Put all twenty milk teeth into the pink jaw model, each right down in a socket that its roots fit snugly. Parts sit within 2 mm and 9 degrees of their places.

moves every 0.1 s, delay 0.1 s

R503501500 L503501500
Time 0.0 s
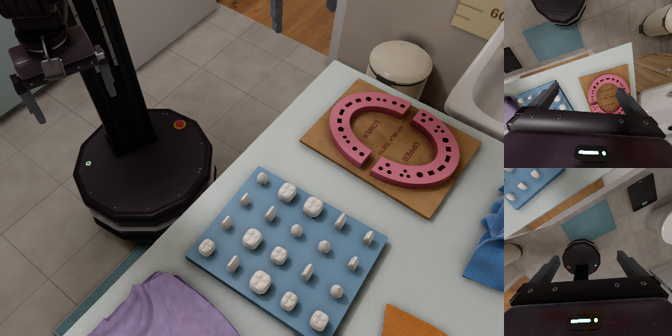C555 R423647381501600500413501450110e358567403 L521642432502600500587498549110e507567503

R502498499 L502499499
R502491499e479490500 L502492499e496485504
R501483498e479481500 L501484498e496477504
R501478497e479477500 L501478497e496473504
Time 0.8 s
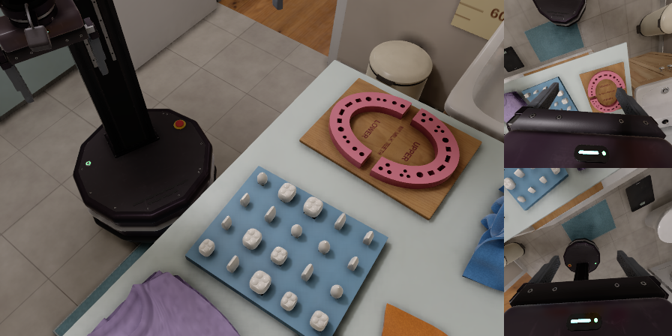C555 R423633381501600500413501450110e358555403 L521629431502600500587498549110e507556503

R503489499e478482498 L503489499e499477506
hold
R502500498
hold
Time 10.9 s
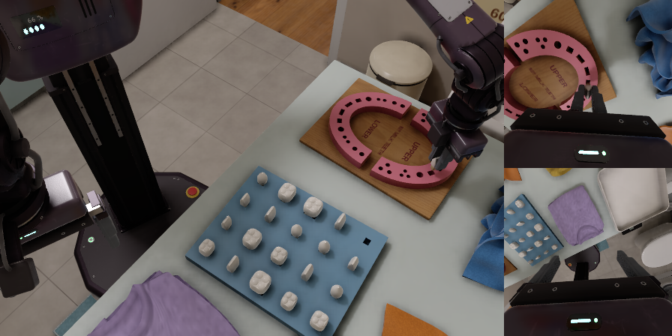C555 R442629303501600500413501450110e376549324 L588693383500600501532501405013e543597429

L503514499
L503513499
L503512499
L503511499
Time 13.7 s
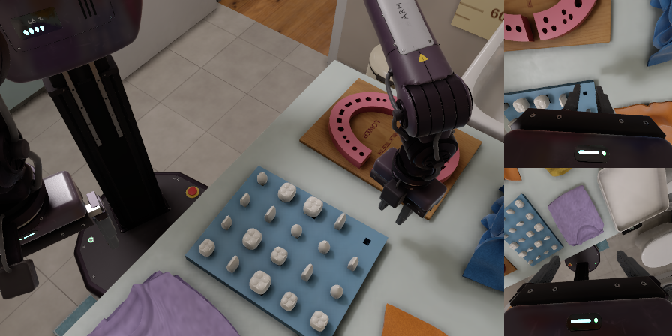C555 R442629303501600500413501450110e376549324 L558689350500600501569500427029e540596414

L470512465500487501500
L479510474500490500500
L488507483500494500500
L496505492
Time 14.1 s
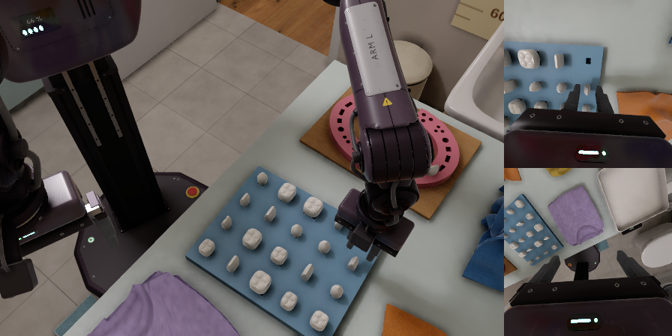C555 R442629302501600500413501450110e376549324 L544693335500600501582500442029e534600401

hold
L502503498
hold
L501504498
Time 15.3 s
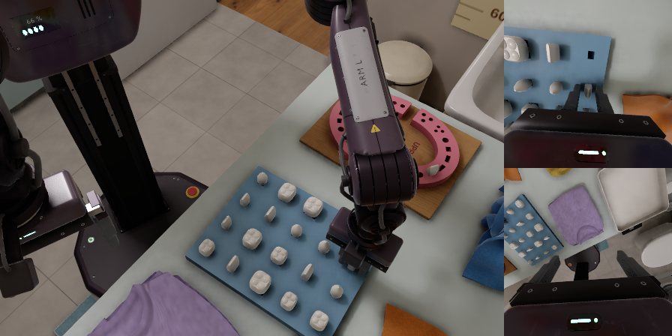C555 R442629303501600500413501450110e376549324 L542702333500600501583500444029e532606398

hold
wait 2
L503503498
L504505497
hold
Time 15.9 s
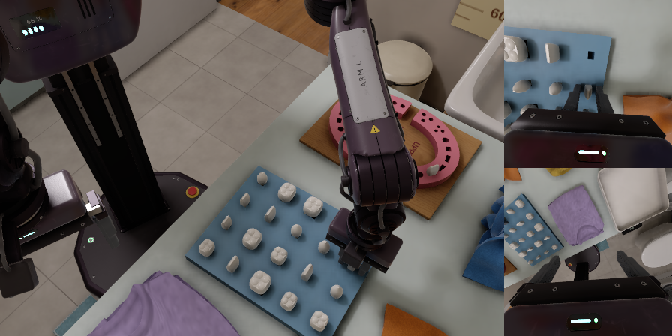C555 R442629303501600500413501450110e376549324 L542702333500600500583500444029e532606398

hold
hold
L501501499
L501500499
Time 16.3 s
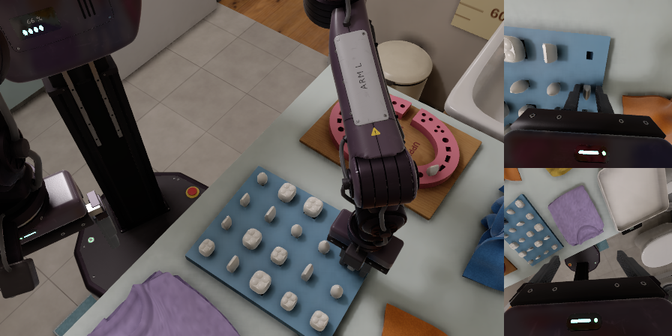C555 R442629303501600500413501450110e376549324 L542703333500600500583500444029e531606397

L501501499
hold
hold
hold
L502503498500499500471
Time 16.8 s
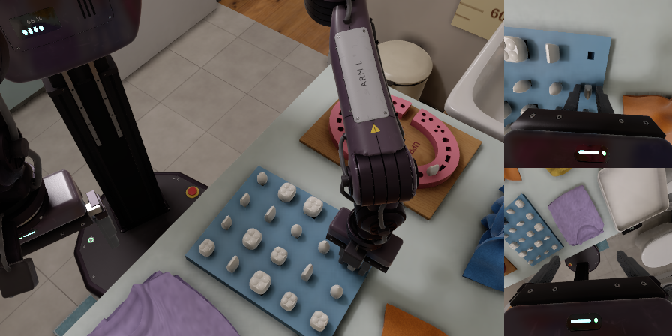C555 R442629303501600500413501450110e376549324 L542702333500600500583500444029e532606398

hold
hold
hold
hold
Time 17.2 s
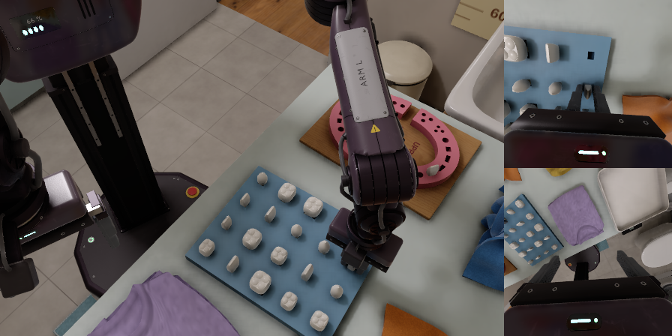C555 R442629303501600500413501450110e376549324 L542702333500600500583500444014e532606398

hold
L502500498
L502494499
L502486498
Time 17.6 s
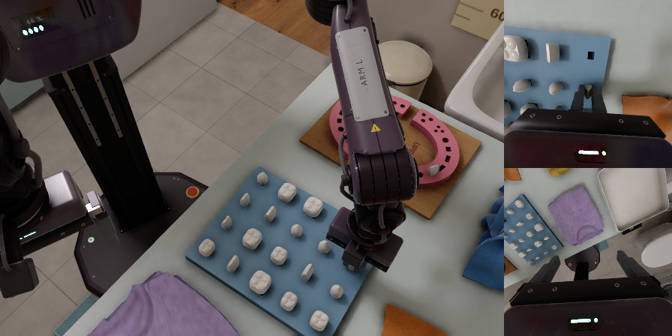C555 R442629303501600500413501450110e376549324 L542701333500600500583500444013e532605398

L502479498
L501475501e507474509
L502475506500499501500e509471514
L502481516500497501500e512475523
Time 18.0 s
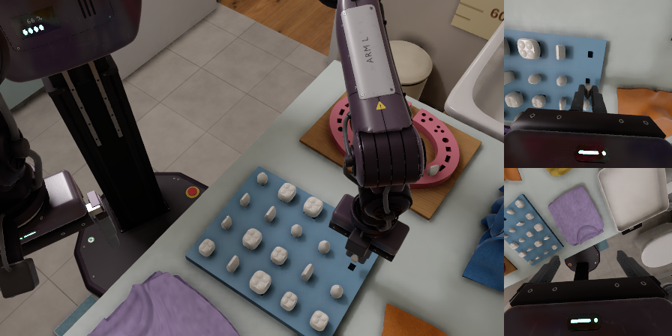C555 R442629303501600500413501450110e376549324 L542690334501600500583499444013e534600401

L503487528501494501500e514477531
L503493539501493501500e515480540
L503499548500492501500e515488549
L504502553500491500500
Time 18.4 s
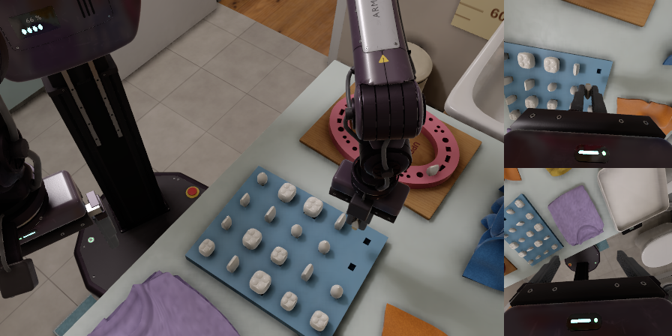C555 R442629303501600500413501450110e376549324 L542685349500600500588500452013e540592413

L504502553500491500500
L503503553501492501500
L503502553501492501500
L503503554500491501500
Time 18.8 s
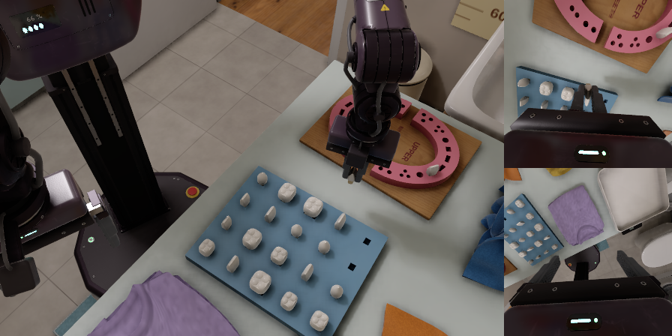C555 R442629303501600500413501450110e376549324 L543685373500600500593500464013e544592438

L503503554500491501500
L503503554501492500500
L503503554501492500500
L503504550501492501500
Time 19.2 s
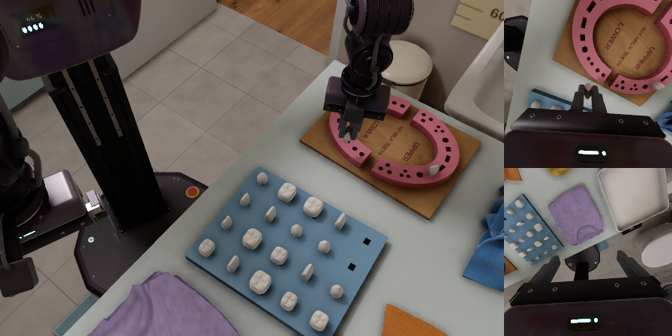C555 R442629303501600500413501450110e376549324 L544685398501600500597499477013e539596463

L503504543501492501500
L503504533500494501500
L503503522500496500500
L503503512501498500500e487498519
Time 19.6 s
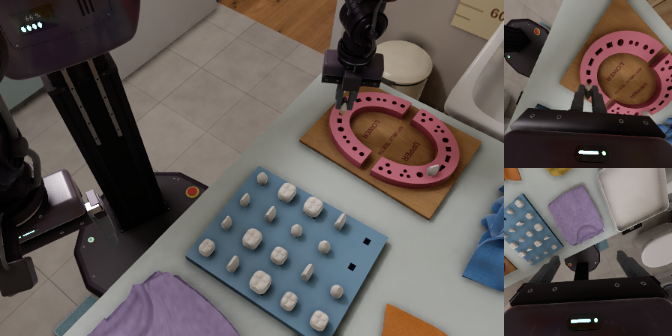C555 R442629303501600500413501450110e376549324 L544685416500600500599500487013e530599481

L503503504
L502503500
hold
hold
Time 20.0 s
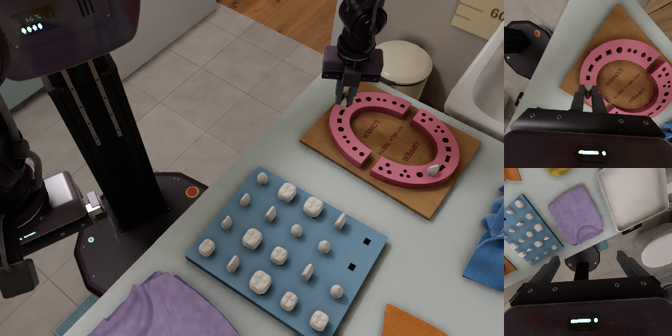C555 R442629303501600500413501450110e377549324 L544685418500600501599500488013e528598483

L501510500
L501518500e496497506
L502522499e497496504
L502522499
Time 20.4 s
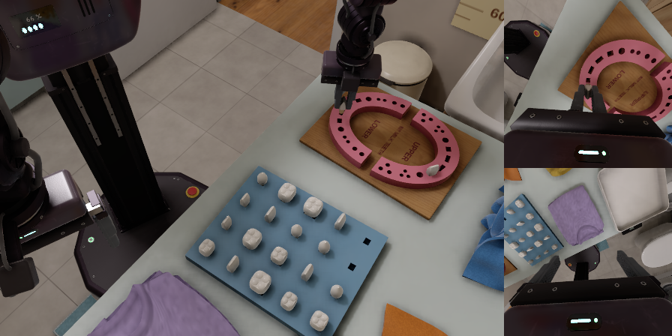C555 R442629303501600500413501450110e376549324 L544690419500600501599500488013e529598482

L502519499
L502516499
L501514499
L501512499
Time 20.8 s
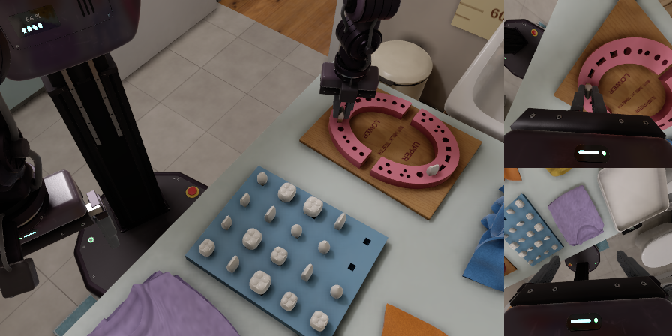C555 R442629303501600500413501450110e377549324 L545697419500600501599500488013e531597480

L501511499
L501510499
hold
hold
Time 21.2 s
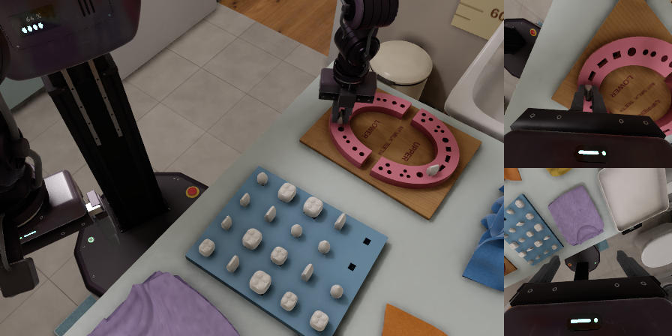C555 R442629303501600500413501450110e376549324 L544700419500600501599500488013e532598478

hold
L502504499500499501516
hold
hold
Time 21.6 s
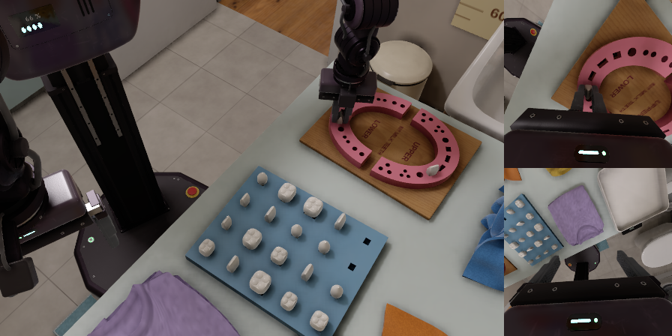C555 R442629303501600500413501450110e377549324 L544700419500600501599500489013e532598478

hold
L502503500
hold
L501500500
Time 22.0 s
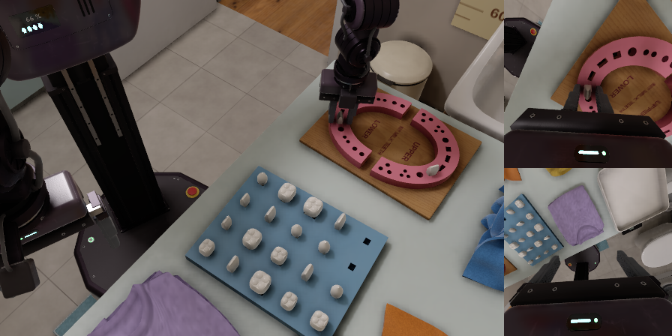C555 R442629303501600500413501450110e377549324 L545701419500600501599500489029e532598478

L501491500
L500482499
L498478495500502500500
L494479490500503500500
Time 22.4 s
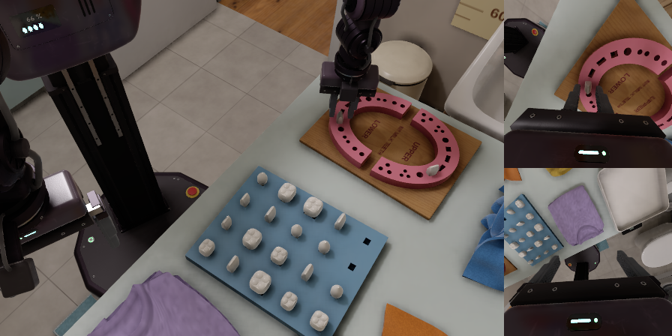C555 R442629303501600500413501450110e376549324 L544694419500600501599500489029e530597480

L486485481500505501500
L479492473500507501500
L471498466500509501500
L466502461500510501500
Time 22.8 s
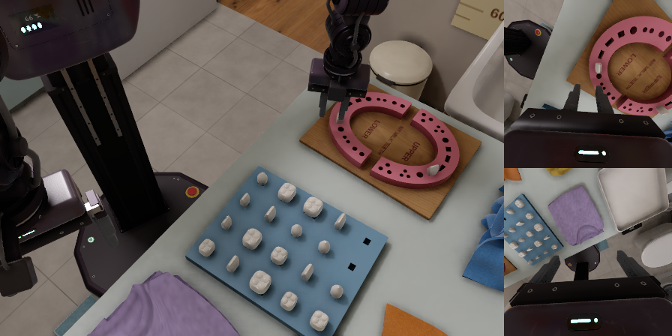C555 R442629303501600500413501450110e377549324 L536687409500600500598500480029e532597477

L463504459500510500500
L462505459500510500500
L461506461500510501500e515500446
L461507461500510501500
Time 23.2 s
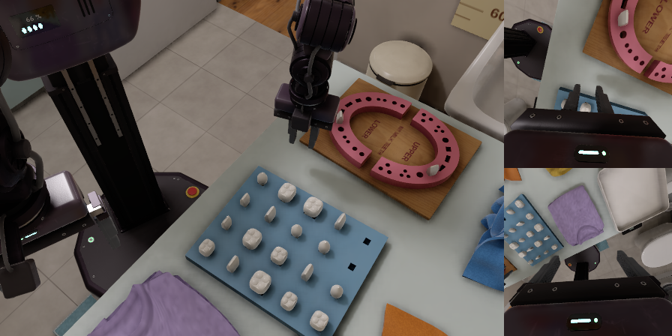C555 R442629303501600500413501450110e377549324 L519688391500600500594500465029e540599460

L461508461500510500500
L460510462500509501500e501501434
L464510467500509501500e495495436
L471508472500508500500e492496445
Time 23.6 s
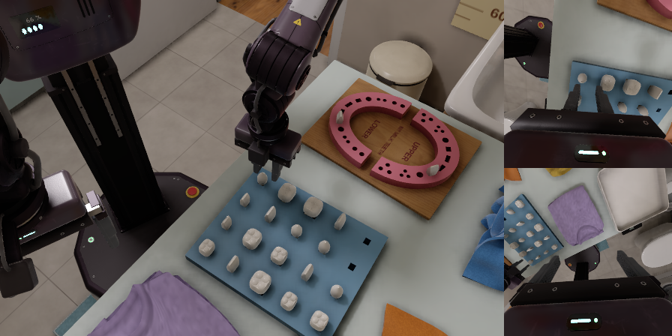C555 R442629303501600500413501450110e376549324 L501691375500600501587500451029e544600434

L480507480500506500500e492498459
L487506487499504501500
L495503493
hold
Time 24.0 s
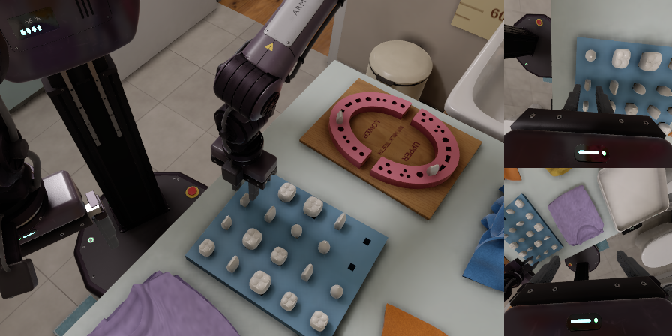C555 R442629303501600500413501450110e377549324 L492693367500600500583500444029e541600418

hold
hold
L501509498
L501515498
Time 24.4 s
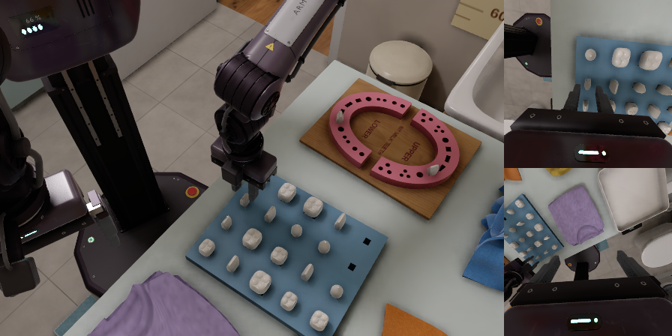C555 R442629303501600500413501450110e377549324 L492694367500600500583500444029e541600418

L501518500
L501518500
L501515499
L501511499
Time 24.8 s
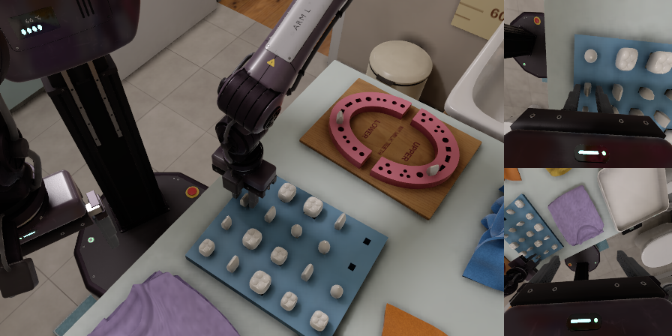C555 R442629303501600500413501450110e377549324 L492700367500600500583500444029e541603417

hold
L501503499
hold
hold
L501503500501500500471
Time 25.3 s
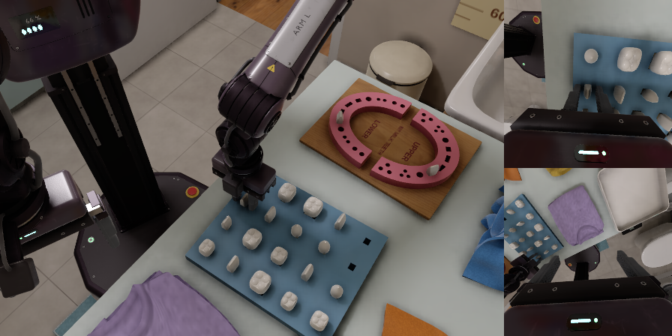C555 R442629303501600500413501450110e377549324 L492702367500600500583500444029e540604416

hold
hold
hold
hold
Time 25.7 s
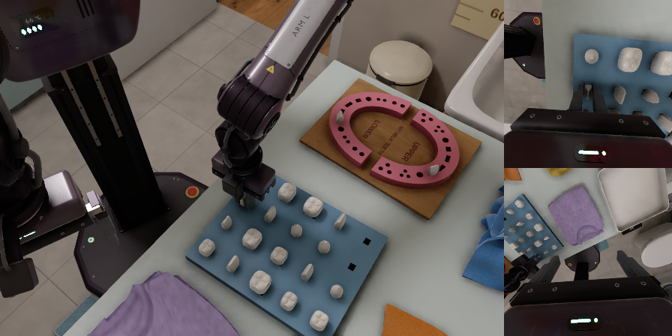C555 R442629303501600500413501450110e377549324 L492702367500600501583500444014e540604416

hold
L502501499
L502496499
L501489499
L501482499
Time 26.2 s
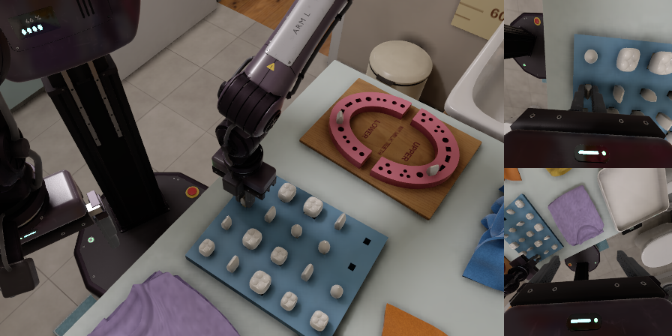C555 R442629303501600500413501450110e377549324 L492700367500600501583500444013e540604416

L502476500e500482495
L505475503500502501500e500475497
L511478508500504501500e501474505
L520484516500506501500
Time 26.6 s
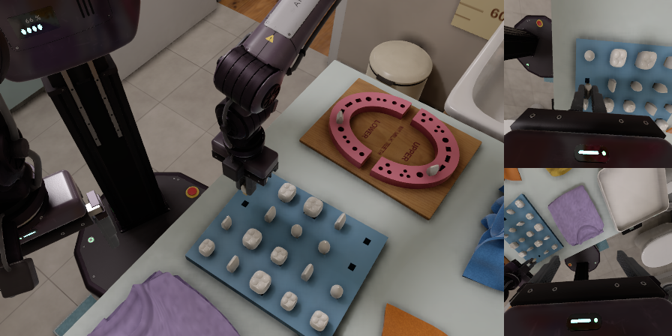C555 R442629303501600500413501450110e377549324 L494689368500600500582500442013e541597419

L529490525501508500500
L537496533501510500500
L543500538500511500500
L545502541500511501500
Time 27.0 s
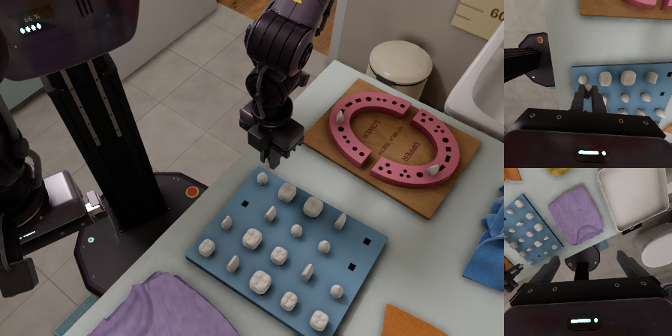C555 R442629303501600500413501450110e377549324 L507685381500600500573500432013e544594437

L544503541500512500500
L542503541500512500500
L542502541501512500500
L542502541501512500500
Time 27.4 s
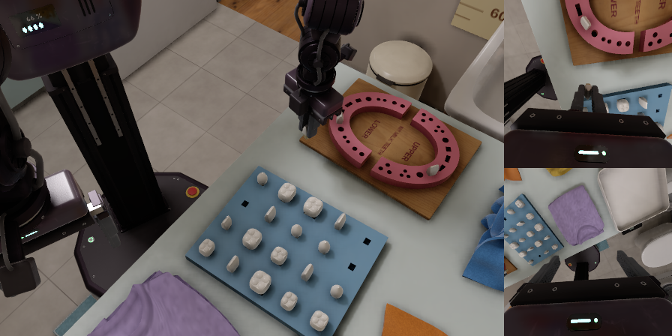C555 R442629303501600500413501450110e376549324 L526685400500600500560500420013e538597466

L542503542500512500500
L542504543500512500500e472499541
Re479496502 L542504543501512500500e474488533
L538503538501511500500e478481525
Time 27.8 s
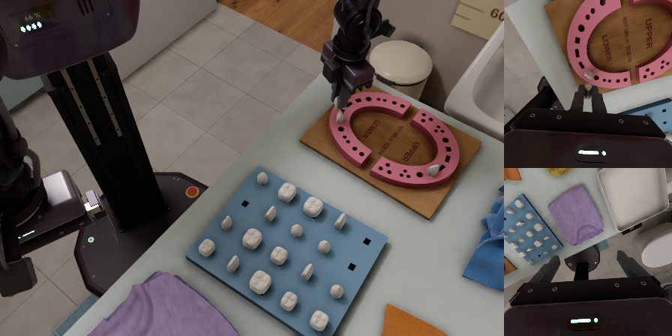C555 R442629303501600500413501450110e376549324 L544685420500600500544500410013e528598483

L533503532500509500500e480481522
L524502523500507500500e482486519
L515502515500504500500
L508502506500502500500
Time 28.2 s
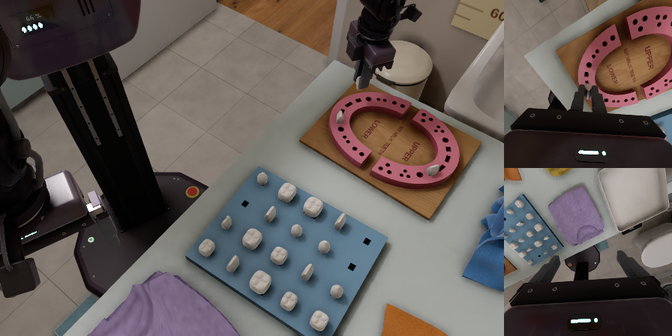C555 R442629303501600500413501450110e377549324 L556685433500600500533500405013e524592488

L504502501
L502502500
hold
hold
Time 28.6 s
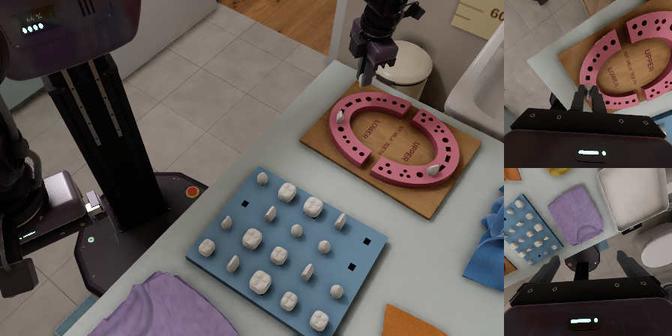C555 R442629303501600500413501450110e376549324 L557685434500600500532500405013e524591488

hold
L502511499
L502519499
L503522499500500500500
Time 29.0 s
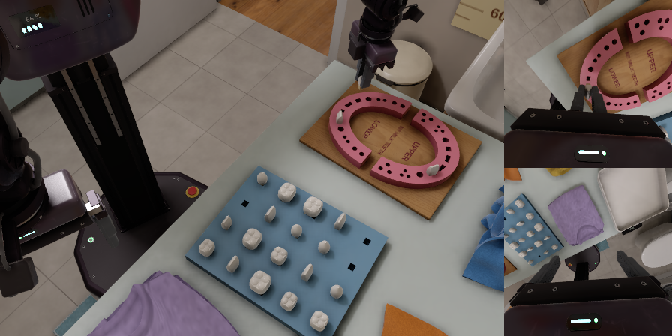C555 R442629303501600500413501450110e377549324 L556688434500600500532501405013e524592488

L503522499
L502519500
L502515500
L502513500
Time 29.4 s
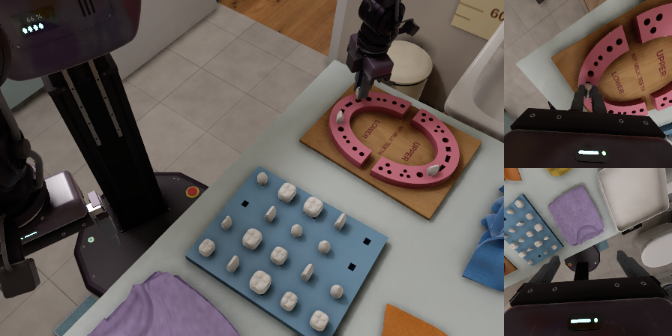C555 R442629303501600500413501450110e377549324 L557696434500600500532500405013e526592485

L501512500
L501511500
L502510499
hold
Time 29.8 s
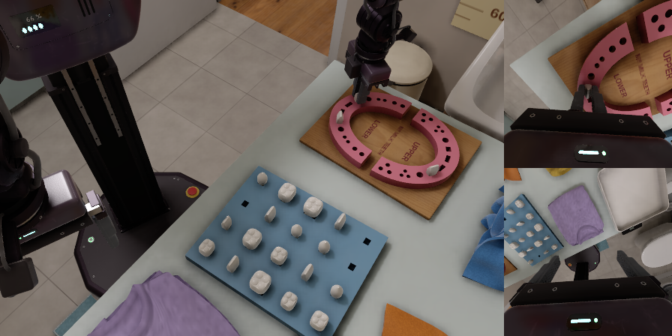C555 R442629303501600500413501450110e376549324 L557700434500600500532500405013e527593484

hold
hold
L502505499500500501516
hold
hold
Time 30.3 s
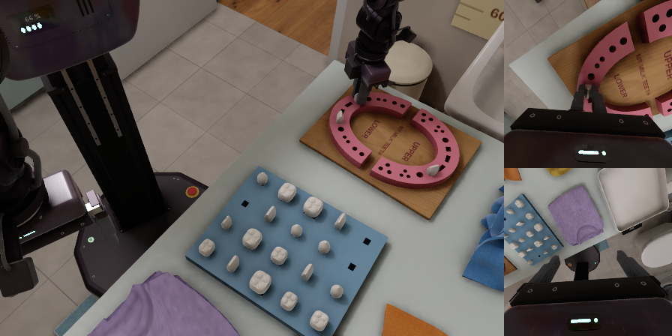C555 R442629303501600500413501450110e377549324 L557700434500600500532500405013e528593484

hold
hold
L503504500
L502501500
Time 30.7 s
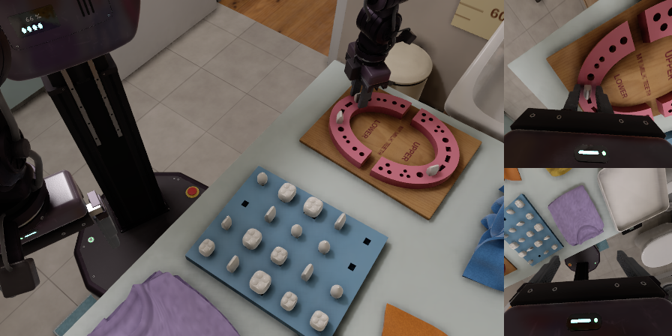C555 R442629303501600500413501450110e377549324 L557701434500600500532500405029e528593483

L501491500
L501480499
L497477496500499500500
L492478490500497500500
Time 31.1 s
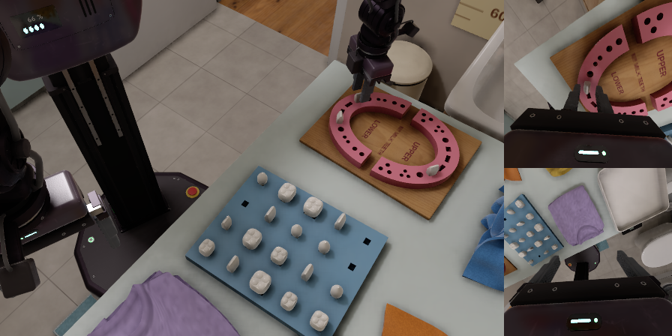C555 R442629303501600500413501450110e376549324 L557694434500600500532500405029e526592485

L485485480500494500500e491500510
L477492471501492501500e497503505
L469498462500491501500
L464502456500490501500
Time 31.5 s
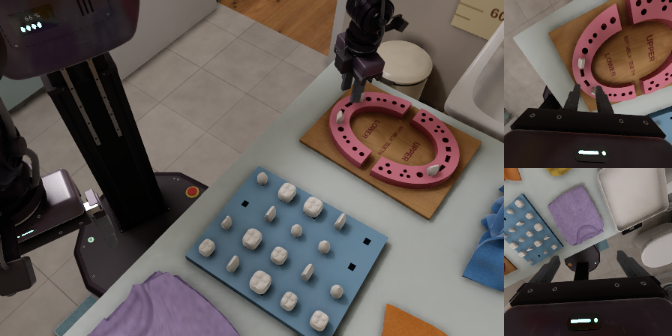C555 R442629303501600500413501450110e377549324 L547687424500600500541500409029e526593485

L461504455500490501500
L460504454500490500500
L460504455500490500500
L459505455500489501500
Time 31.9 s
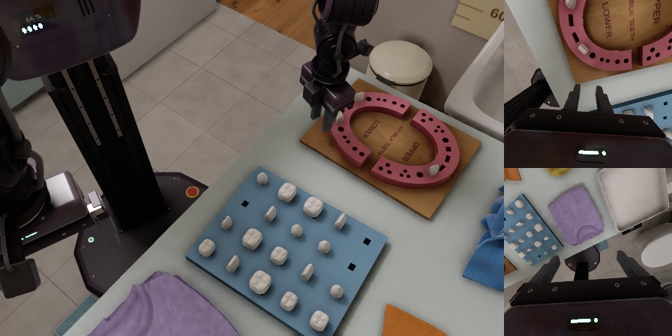C555 R442629303501600500413501450110e377549324 L529688404501600500554500416029e535597473

L459506455500489501500
L459506454500490501500e514510438
L459507453500490501500e510501430
L459507453500490500500e503494422
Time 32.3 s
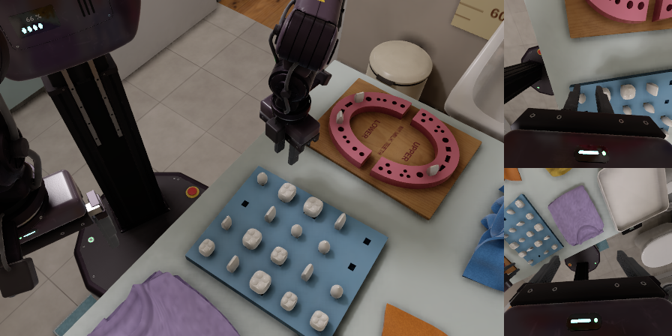C555 R442629303501600500413501450110e376549324 L510690383500600500567500426029e542603450

L460508454500489500500e496485421
L461508456500489501500e486480421
L465507461500491500500e481487431
L470506467500492500500e479495444
